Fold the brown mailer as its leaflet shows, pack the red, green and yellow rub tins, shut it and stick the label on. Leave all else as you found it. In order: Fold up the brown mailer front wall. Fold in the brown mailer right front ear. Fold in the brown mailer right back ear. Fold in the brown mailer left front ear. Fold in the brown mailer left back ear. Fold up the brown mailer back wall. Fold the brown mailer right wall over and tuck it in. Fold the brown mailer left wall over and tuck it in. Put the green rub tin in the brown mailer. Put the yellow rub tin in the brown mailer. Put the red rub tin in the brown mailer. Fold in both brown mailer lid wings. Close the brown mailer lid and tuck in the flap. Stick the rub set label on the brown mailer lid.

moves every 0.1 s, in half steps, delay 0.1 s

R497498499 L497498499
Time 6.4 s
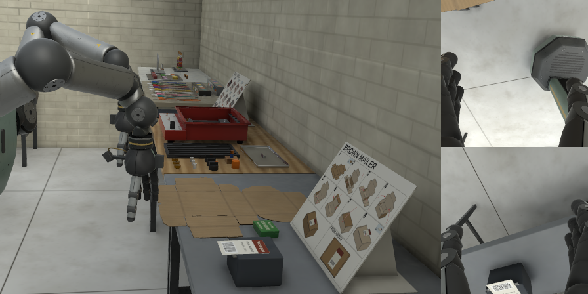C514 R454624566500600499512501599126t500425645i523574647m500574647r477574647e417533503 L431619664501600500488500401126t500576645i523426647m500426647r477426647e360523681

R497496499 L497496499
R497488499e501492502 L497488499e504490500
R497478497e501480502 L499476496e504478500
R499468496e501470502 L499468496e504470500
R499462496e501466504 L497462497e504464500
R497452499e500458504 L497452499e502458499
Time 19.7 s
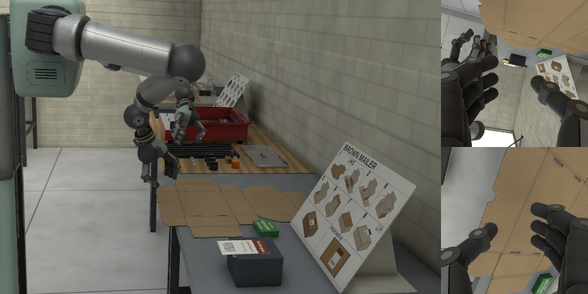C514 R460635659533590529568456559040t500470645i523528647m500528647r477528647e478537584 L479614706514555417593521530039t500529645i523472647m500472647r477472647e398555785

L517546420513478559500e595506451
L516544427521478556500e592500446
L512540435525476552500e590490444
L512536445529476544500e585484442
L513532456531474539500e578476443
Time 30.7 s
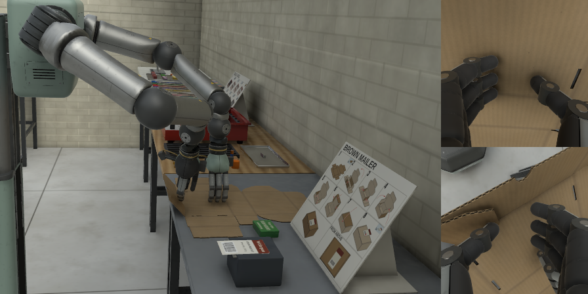C514 R477644657490592539518463591038t500472645i523528647m500528647r477528647e464561561 L504654680501600500481500598039t500529645i523472647m500472647r477471647e456544722

R551460471504494490500
R545456456504498488500 Lr500494502
R534458445501500487500
R525466438502498488500 Lt500505502
R534484424505492491500e475470437
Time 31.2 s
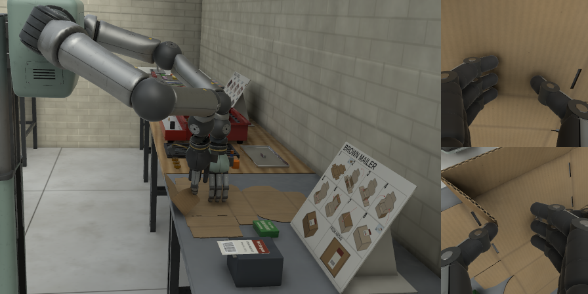C514 R487634648497591541510460591040t500470645i523528647m500528647r477528647e463554552 L504654680501600500481500598039t500529645i523472646m500472646r477472646e456544722

R548500410506488493500
R556510404505486496500 Lt500506502
R558516408505486496500
R556524415504490499500 Lr500494502
R559534416500496500500 Lt500506501
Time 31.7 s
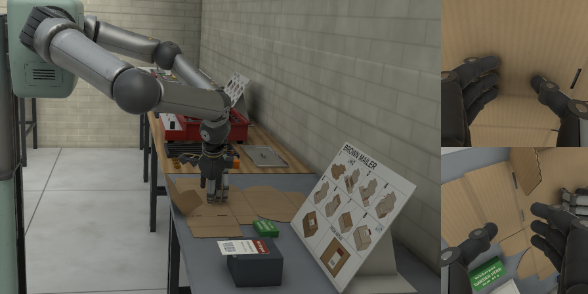C514 R499634624499589545498455589040t500470645i523528647m500528647r477528647e456548537 L504654680501600500481500598039t500529645i523472646m500472646r477472647e456544721

R563544421
R559548431
R536532460 Lr500494502
R512512487
Lr500494502
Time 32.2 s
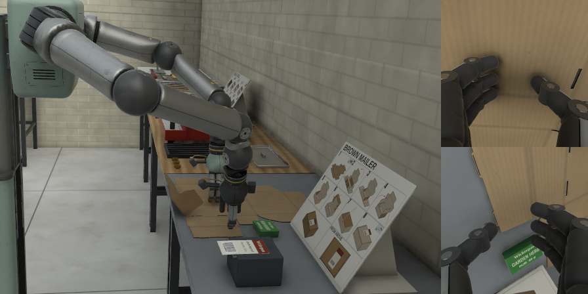C514 R513644604498589546496454589040t500470645i523528647m500528647r477528647e456549538 L504654680501600500481500598040t500530645i523472646m500472646r477472646e456544722

Li500487502
hold
hold
R503502503 Li500487503
R504504505 Lt500505501m500490503
hold
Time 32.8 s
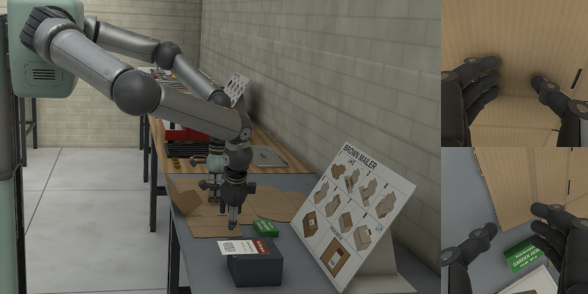C514 R513644604498589545496455589040t500470645i523528647m500528647r477528647e456549538 L504654680501600500481500598040t500530645i523472646m500472646r477472646e456544722

hold
Li500486503
hold
R501512502
R501534504
R500544506 Lt500504502
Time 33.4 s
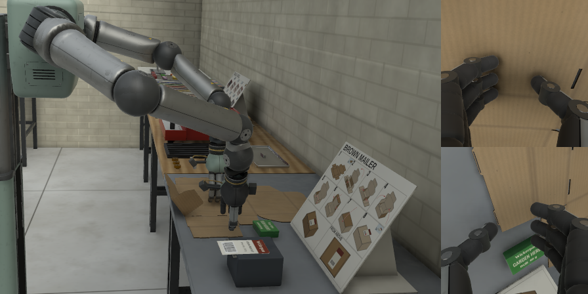C514 R514645605498589545496455589040t500470645i523528647m500528647r477528647e456550539 L504654680501600500481500598040t500530645i523472646m500472646r477472646e456544722

R501536508
R500522506e504504509
Li500486503
R499506503t500499501
Li500486503
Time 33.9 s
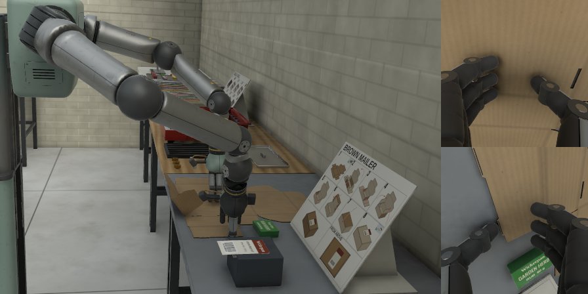C514 R514652606498589545496455589039t500471644i523528647m500528647r477528647e457553542 L504654680501600500481500598040t500529645i523472646m500472647r477472647e456544721

Rt500498501
hold
R500504504t500497501 Lt500505501
R499502507
R497502510t500496501
R497504514
R496504521 L489540500
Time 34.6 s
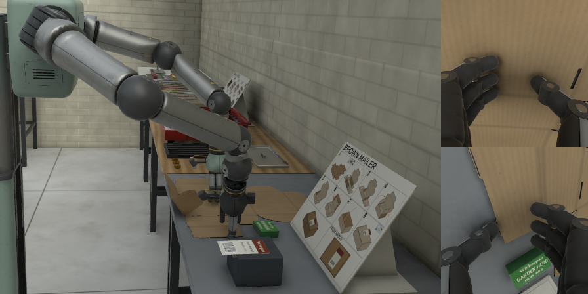C514 R513652607498589545496455589039t500471645i523528647m500528647r477528647e458553542 L504654680501600500481500598040t500529645i523472646m500472647r477472647e456544722

R496504523t500497501 L490540497i500485503
R496504521 L490540496m500491503
R495504519 L491540493
R495506519t500501501 L492540490t500504501
R496504517t500503501 L492540490
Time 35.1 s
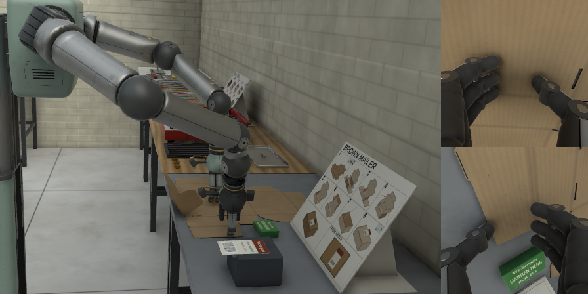C514 R513651610499590544496456590045t500465645i523528647m500528647r477528647e458553543 L504654680501600500481500598040t500531645i523474646m500473646r477473647e456544721

R496504517t500505500 L492540490t500502501i500483503m500488503r500492502
R495502515t500508500 Li500482503r500491502
R495500515t500510499 Li500481503m500487503r500490502
R497494510512500502500t500512499 Lt500500501m500486503r500489502
R497486503522500502500t500514498 Li500480503m500485503
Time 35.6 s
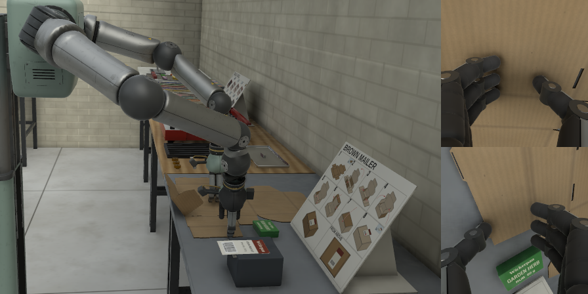C514 R513650611499590544496456590048t500462646i523528647m500528647r477528647e458553543 L504654679501600501481499598039t500532645i523475646m500475646r477475646e456544720

R498478501527500502500t500516498 Lt500499500i500479503r500488502
R497470503527500502500t500517497 Lm500484503r500488502
R498466512525498503500t500517497 L491540495t500499500i500479503r500488502
R495464519520498503500t500517496 L490540496t500498500i500478503r500488502
R494466528518500501500t500517496 L490540496m500483503r500488502
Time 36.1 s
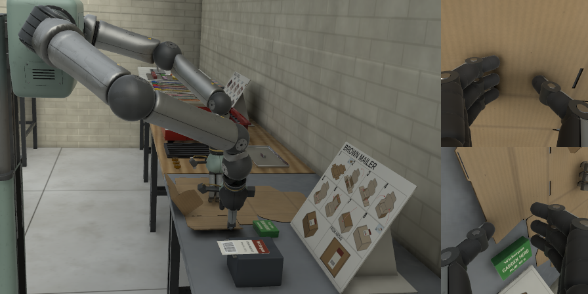C514 R513642609498579561496439579043t500468645i523528647m500528647r477528647e453552536 L504654680501600501481499598039t500531645i523474646m500474646r477473646e456544720

R493468537516500502500 L490540497i500478503r500488502
R492472544514498503500t500514497 L490540497
R492478551512498502500t500509498 L489540500t500499500
R496482534500500500500t500503500 L489540500
R503484501482500499500t500495502
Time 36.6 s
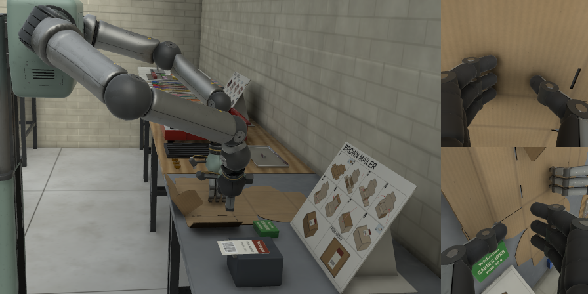C514 R511634618497574567497433574028t500482642i523528647m500528647r477528647e452551535 L504654681501600500482500598040t500528645i523470646m500470647r477469646e456544721

R525486492470502499500t500490503 L488540498t500502501r500493502
R557498514461506500500t500489503 Lt500503501r500494502
R577512536468516500500 Li500483502m500488502r500495502
R578522544483530500500t500495501e542504572 Lt500504501m500489502
R554538543496532500500e523518551 Li500484502r500496502
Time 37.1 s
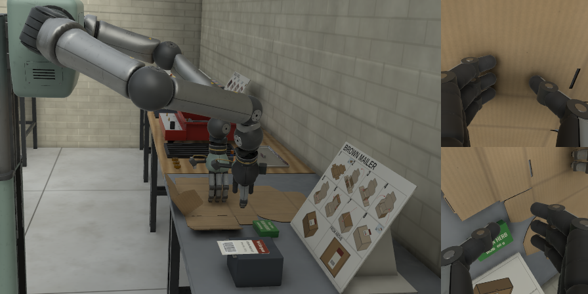C514 R524634621502589546504454589038t500472645i523528647m500528647r477528647e463548547 L504654681501600499482501598040t500527644i523469647m500470647r477469647e455544722

R520556544500518500500 Lt500505501i500484503r500497502
R499554535500506500500 Li500485503m500490502
R497528519 Lt500505501r500498502
Li500485503m500490503
Lm500491503r500498502
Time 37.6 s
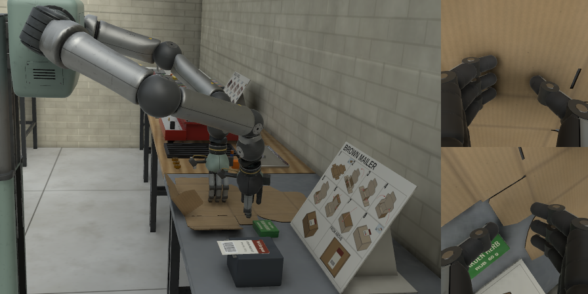C514 R528644629507589545515455588039t500471645i523528647m500528647r477528647e466553557 L504654680501600499482501598040t500528644i523471647m500470647r477470647e456544722

Lt500505502i500485503
Lr500498502
R503506501 L489540500m500491503
R501524502
R499542503 Lt500504501i500485503m500491502r500498501
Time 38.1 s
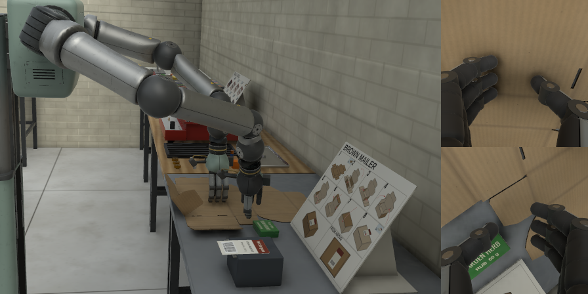C514 R528645629507589545515455588039t500471645i523528647m500528647r477528647e466554557 L504654680501600500482501598040t500530645i523471647m500471647r477471647e456544722

R500540511
R499528518
R498512522 Lr500498501
R497504520 L489540500i500486503
R497504519t500498500 L490540497
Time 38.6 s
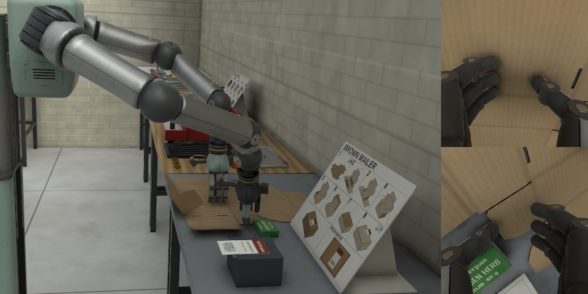C514 R527652632507589545515455588038t500472645i523528647m500528647r477528647e466557561 L504654680501600500482501598040t500530645i523471647m500472647r477471647e456544722

R496502517 L490540496505502502500
R496502517 L491540493505504502500r500498501
R494502517 L491540493t500502501
R493502516t500503500 L491540493i500485503
R495500515503500501500t500505500 L491540493503502501500i500484503
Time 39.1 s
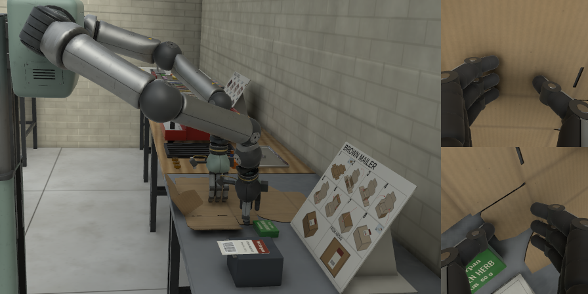C514 R527651634508590543514456589044t500466645i523528647m500528647r477528647e467557562 L504654679500600501483499599040t500532645i523473646m500474646r477474646e456544720

R494498513t500507500 Lt500500501
R494494511505500502500t500508500 Lm500488503r500495502
R494488507515500500500t500510499 Lt500499500i500483503m500487502
R496482501525500498500t500512499 Lt500498500r500494502
R498472501527500498500t500514498 L490540496i500482503m500486502
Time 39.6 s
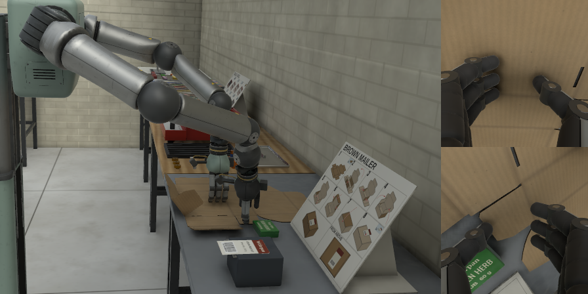C514 R527649634509587548514451586046t500464646i523528647m500528647r477528647e466557560 L504654679500600501483499599040t500532645i523473646m500474646r477474646e456544720

R498464505526500496500t500514498 Lt500497500r500493502
R498460516525500497500t500514497 L488540496
R497460525521500498500 L488540498503500501500t500497500i500482503r500493502
R495462536516500498500t500512497 L488540498t500497500r500493502
R496472527t500502499 L489540500t500497500i500482503r500493502
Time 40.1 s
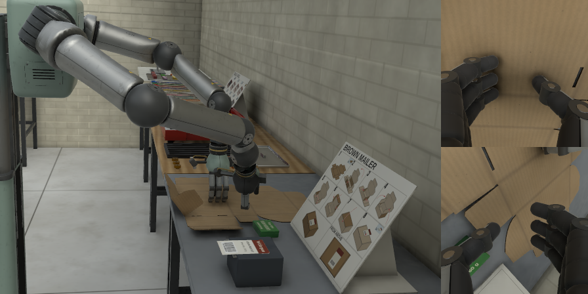C514 R526639637511576565512435575035t500475644i523528647m500528647r477528647e461558550 L504654680501600501483500599042t500531645i523472646m500471646r477473646e456544720

R503488492493500503500t500495501 L487540501503498501500t500497500
R512508461478500505500t500493502 L487540501m500490503
R514534455465500505500 L489540500i500485503
R514548464464500506500t500496501e531482546 L489540500505498502500m500492503
R508534482475500503500t500498500 Li500486503r500497502
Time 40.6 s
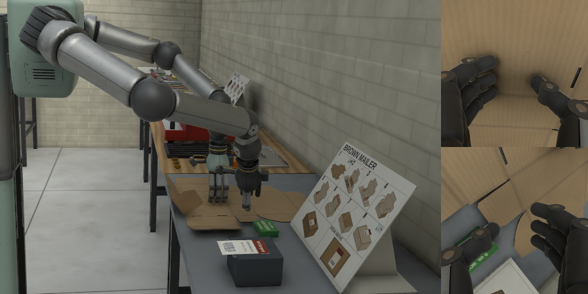C514 R528643630508587548514451586038t500472645i523528647m500528647r477528647e465554555 L504654680501600500483500598042t500529645i523470647m500469647r477470647e456544722

Li500487503m500493503
R501502497498500501500 L488540498505498502500t500500501m500494502r500497501
R502500499 Lr500498501
Li500488503m500495502
R501506502 L489540500r500498501
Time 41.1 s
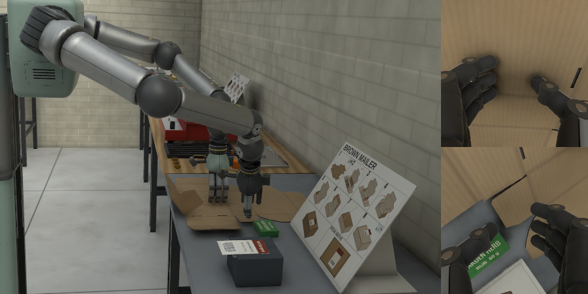C514 R528644629508589545515455588040t500471645i523528647m500528647r477528647e466554556 L504654680501600500482501598041t500529645i523470647m500469647r477470647e456544722

R501524502 Li500488503m500495502r500498501
R501542502 Lt500501500m500496502
R500538504 L489540500i500489503r500499501
R499524509 L488540498m500497502
R498510516 L488540498505500502500
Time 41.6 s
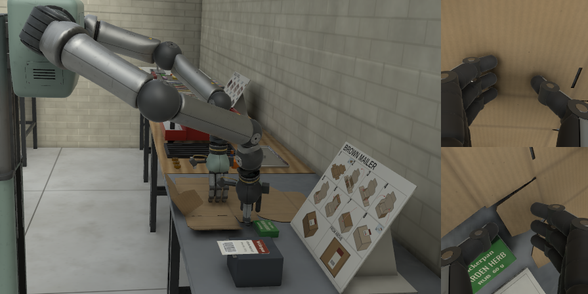C514 R528651629507589545515455588040t500471645i523528647m500528647r477528647e466557559 L504654680501600500483501598041t500530645i523471647m500470647r477471647e456544722

R497502520 L490540496
R498498516 L490540496i500488502m500496502
R500492511502500499500 L490540496505502502500r500497501
R499486507511500500500 L490540496t500498500
R497478503521500498500 Lm500495502r500496501
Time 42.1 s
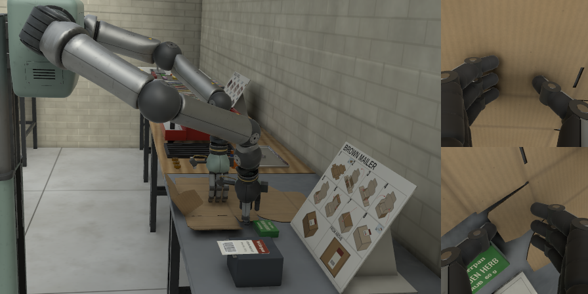C514 R527650633508588547515452587043t500468645i523528647m500528647r477528647e466557559 L504654679500600500483500599041t500532645i523473646m500472646r477474646e456544720

R497470503526500496500t500504500 Lt500497500
R497464508526500496500 Lt500496500r500495501
R497462514523500497500t500504500 L488540498503500501500i500486503
R496462521518498497500t500504499 Lr500494501
R496466527514500498500t500504499 L487538501t500495500
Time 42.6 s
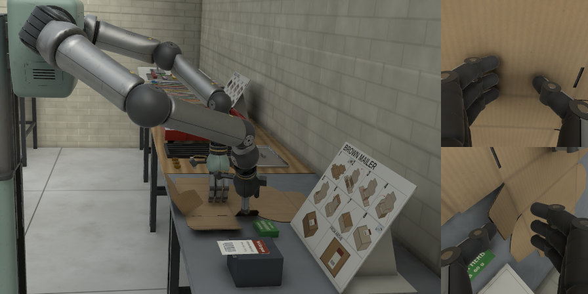C514 R526641635511577563513436576041t500469645i523528647m500528647r477528647e461558551 L504654680501600500483500599041t500532645i523473646m500472646r477473646e456544721

R496474523 Li500486503m500494502
R502490495492500501500 L488538503503498501500t500495500i500486503
R512508465475500503500 Lr500495502
R513532456464500506500t500501500 L488538503
R512548465464500506500t500499500 Lm500497502
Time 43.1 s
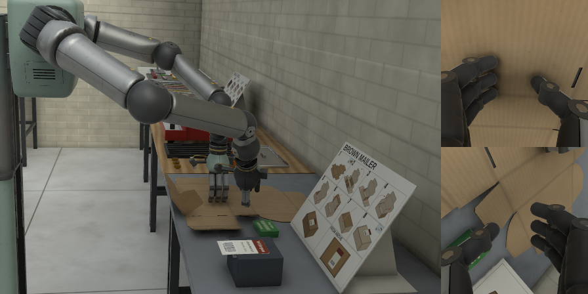C514 R527638633510581557514442580038t500472644i523528647m500528647r477528647e461556550 L504654680501600500483500599041t500529645i523471646m500470646r477471646e456544721

R510536481476500505500t500498500
R504512494490500502500 L487540501505498502500i500489503m500498502r500497501
Lm500499502
Lt500498500r500498501
Lm500499502
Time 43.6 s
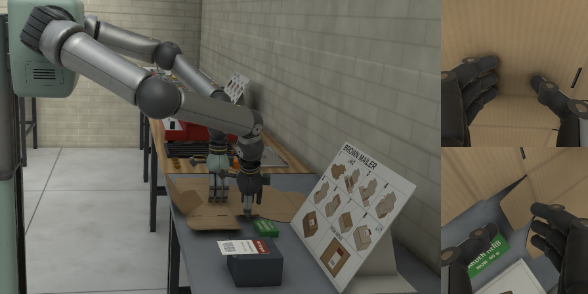C514 R528644629508589545515455588039t500471644i523528647m500528647r477528647e466554556 L504654680501600500483500598041t500529645i523471647m500470647r477471647e456544722

Li500489503m500500502r500498501
R501516502e502500506 Li500490503
R500542504 Lm500500502r500498501
R498546516 Lt500498500
R495528535 L488540503m500501502r500499501
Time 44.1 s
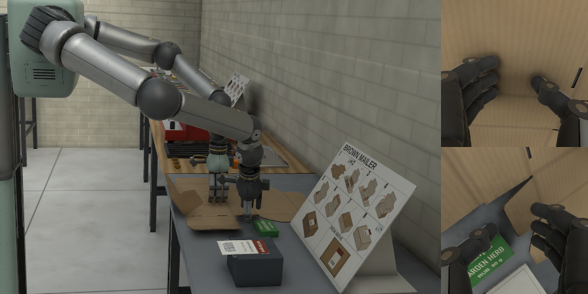C514 R528650630507589545515455588040t500471644i523528647m500528647r477528647e466557559 L504654680501600500483500598041t500530645i523471647m500471647r477471647e456544722

R495502541
R494484533
R496468532
R499456539
R499454552
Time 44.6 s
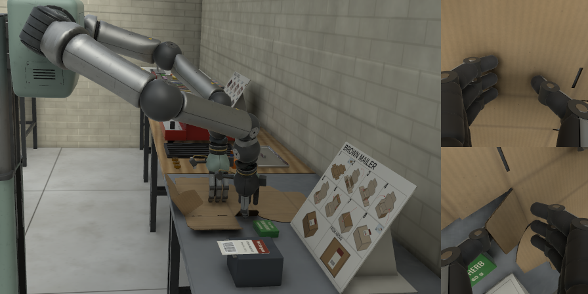C514 R526646639508589545515455588040t500470644i523528647m500528647r477528647e467557562 L504654680501600500483500598041t500530645i523472647m500471647r477472647e456544722

R498466564t500500501 Li500490502m500501501
R497482568
R496500566
R494514565t500502500 Lm500502501
R493530557
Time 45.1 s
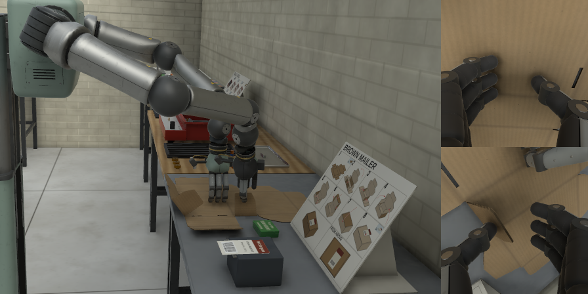C514 R526641655508589544515455588041t500469646i523528647m500528647r477528647e471555571 L504654680501600500483500598041t500530645i523472647m500471647r477472647e456544721

R492538544
R493540531t500503499
R497534519
R499524509
R500512504 Lm500503501
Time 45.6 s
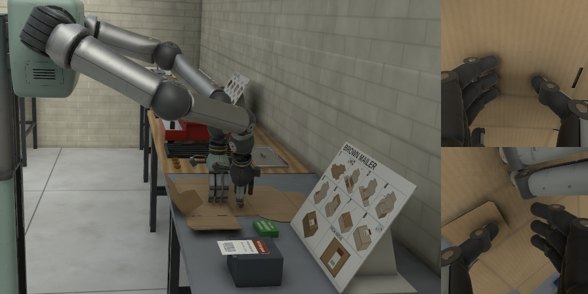C514 R524649664508589544515455588038t500472644i523528647m500528647r477528647e471560581 L504654680501600500483500598041t500530645i523472647m500471647r477472647e456544721

Lt500497500
Rt500498501
hold
Rt500497502
R502496499e503492492 L489536504t500500499i500487502m500500501r500495500
R504472490t500496502 L491528504i500486502m500499501
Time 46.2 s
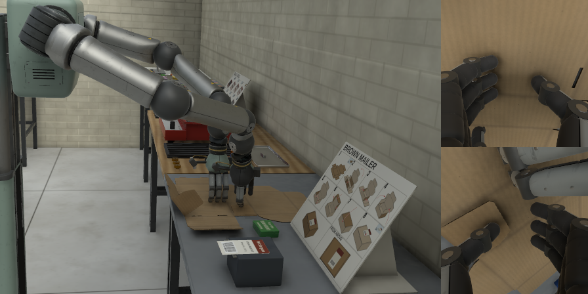C514 R524649664508590544515456588038t500472644i523528647m500528647r477528647e471560582 L504654680501600500483500598041t500530645i523472647m500471647r477472647e456544721

R506450476 L491498506501494502500t500497500i500489502m500503501r500498500
R504442462 L492452507493490499500t500498501i500494502m500502501e498468544
R484442461487490501500t500499500 L481410516487476494500t500495500i500506499m500504499r500504500e486448590
R456436472467470503500t500500499 L455394538486456493500t500491498i500514497m500504498r500507499e464454625
R429450496451460502500t500501499 L429414559484444491500t500502500i500507498m500499499r500502500e440472641
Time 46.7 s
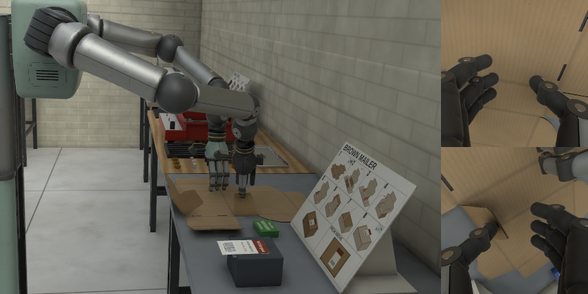C514 R523637656505592538510461592041t500469646i523528647m500528647r477528647e472553573 L501641682503600493469508595035t500527645i523467648m500473647r477471647e454538733

R406480523450460499500e525450594 L415446567483440490500m500498500
R403518533460468497500e516464593 L398478563484440487500
R422548527473480498500e506482579 L378500556485438484500
R448572516485490500500 L367514545487438484500
R475590503 L364522537489438483500
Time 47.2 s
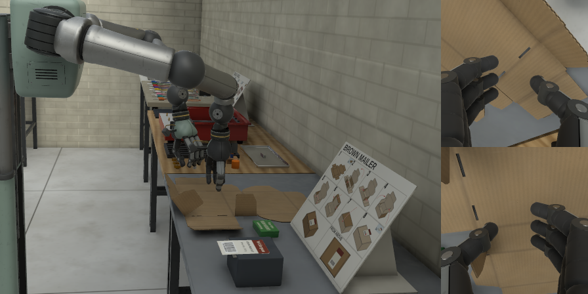C514 R502639661499600504483496598040t500470645i523528647m500528647r477528647e478541592 L475632700523596485425527561038t500529645i523472646m500472646r477472646e432536770

R493584499 L386526527489440483500
R499556496 L424530515489446483500
R499536498497500499500 L479548513493460488500e461534509
R493534499492500497500 L536576514498482494500e500532489
R490536497492500497500 L552572511
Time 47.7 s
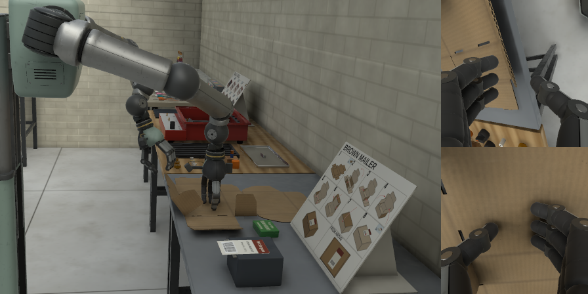C514 R500654661500600501482499598040t500470644i523528646m500528646r477528646e475550599 L456642707542591492411542518039t500529645i523472646m500472646r477472646e409546783

L533538506
Rt500503500i500501501m500501501r500501501 L513510499
Rt500508499i500499501m500499501r500498501
Rt500513497i500496500m500496500r500496500 L501498497
Rt500515497i500495500m500495500r500495500
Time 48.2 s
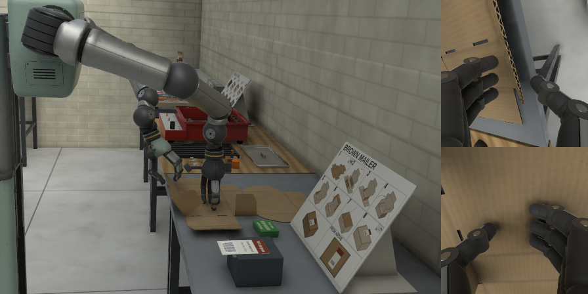C514 R500654662501600499482501598040t500468644i523526645m500526645r477525645e475550602 L462650708542590492411543518039t500529645i523472646m500472646r477472646e410550781

hold
Rt500508499i500498501m500498501r500498501 L506500498
R494532485496500501500t500502500i500501501m500501501r500501501
Rt500498502i500503502m500503502r500503502
Rt500496502m500504502r500504502
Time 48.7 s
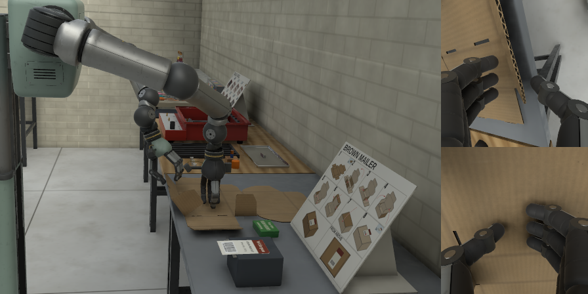C514 R500655663501600500482500598026t500479642i523522644m500522644r477522644e475550602 L462650708542590492411543518039t500529645i523472646m500472646r477472646e411550781

Rt500495502i500504502
Rt500494502m500504502r500504502
R492534486t500493502 L506498500500502500500
R492536486i500504502 L513496499500504500500
Rm500505502r500505502 L522492502500508500500
Rt500493503 L530488505500514500500
L537488507501522502500
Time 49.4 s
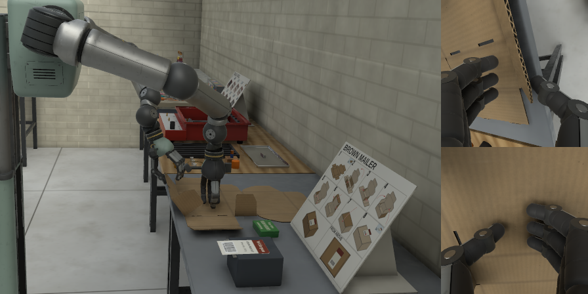C514 R500655663501600500482500598026t500479642i523523644m500523644r477523645e475550602 L465649708542590490412543521039t500529645i523472646m500472646r477472646e411549781

Rt500492503i500505503 L546488503501532502500
L560486493500546500500
L565486480500558500500e538476487
L559486465499562503500e554478474
L552488451498564505500e566482460
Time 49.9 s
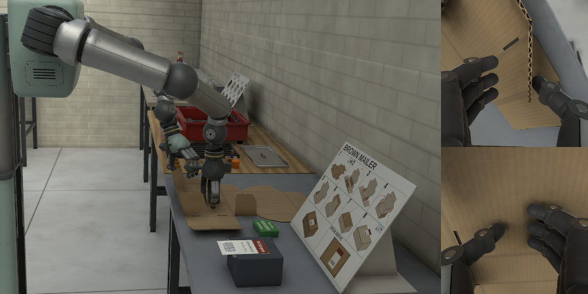C514 R500655663501600500482500598026t500479642i523523644m500523644r477523644e475550602 L478645707535591476425542551040t500530645i523472646m500472646r477472646e416544780

L534488441497562508500
L519486434496558510500
L505490433496542510500t500499500
L495494435496522512500
L484500440497504514500
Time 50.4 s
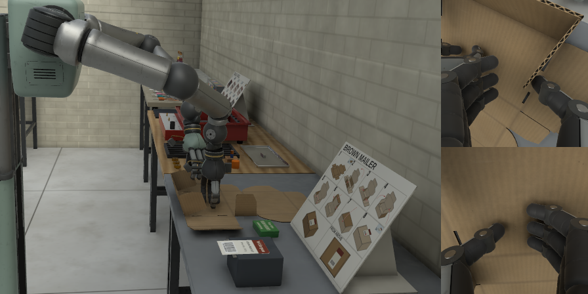C514 R500655663501600500482500598026t500479642i523523644m500523644r477523644e475550602 L485642689509591460460540582040t500530645i523472646m500472646r477472646e435541765

L478504444499492513500
L471510454499486509500t500498499
L466512464501486504500
L468512474t500498500r500496501e500510496
L477510486500496500500
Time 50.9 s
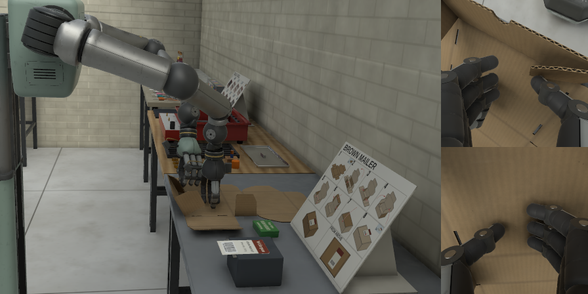C514 R500655663501600500482500598026t500479642i523523644m500523644r477523645e475550602 L478643678505591460451537579039t500529645i523472646m500472646r477474646e437545762

L488506492r500499500
L494504496501500502500t500501500
hold
hold
L518488512499506496500
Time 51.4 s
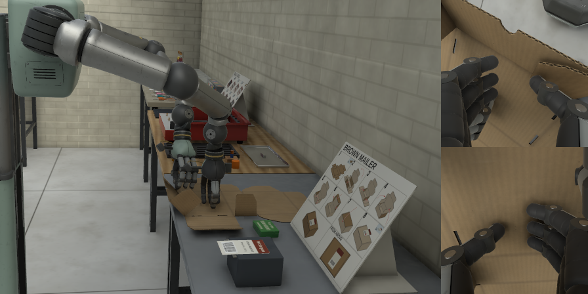C514 R500655663501600500482500598026t500479642i523523644m500523644r477523644e475550602 L475645676505592460450537579038t500528645i523472646m500472646r477472647e437545761

L533474528499510492500t500502501
L535460544502506488500
L524454555504502488500
L512456562503502486500
L501466566501502487500e453472549
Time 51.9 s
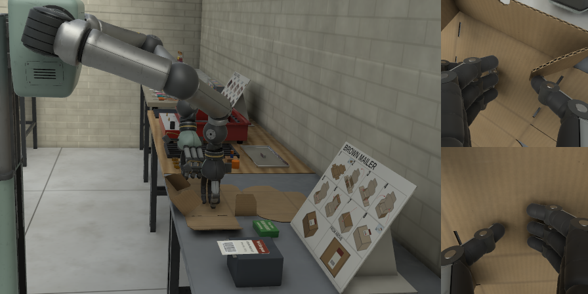C514 R500655663501600500482500598026t500479642i523523644m500523644r477523644e475550602 L481637685510591461457540581040t500530645i523472646m500472646r477472647e433540767

L501484582500506489500e447474550
L507500598497512493500
L515508606496516495500
L516516604498514494500
L519524600499508496500
